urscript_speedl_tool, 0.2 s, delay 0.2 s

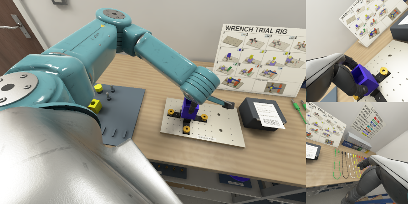R 548 173 21, 0 100 1, 76 0 64, 96, tips 15 -12 123, 21 106 124, 4 106 125. L 148 413 343, 2 100 3, -21 4 -98, 53, tips 15 -12 124, 24 -80 126, 6 -80 125. Base. Head 50 50. Camera 517, 0 76 65, 100 0 0

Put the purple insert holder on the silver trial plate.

speedl(in_tool([0.000, 0.000, 0.000, 0.00, 0.00, 0.00]), a=5) # right
rq_move(0) # right
set_thumb([0.000, 0.000, 0.000]) # right
set_index([0.000, 0.000, 0.000]) # right
set_middle([0.000, 0.000, 0.000]) # right
speedl(in_tool([0.000, 0.000, 0.014, 0.00, 0.00, 0.00]), a=5) # left
rq_move(155) # left
set_thumb([0.000, 0.000, 0.000]) # left
set_index([0.000, 0.000, 0.000]) # left
set_middle([0.000, 0.000, 0.000]) # left
set_base([0.000, 0.000, 0.00])
set_head([0.00, 0.00])
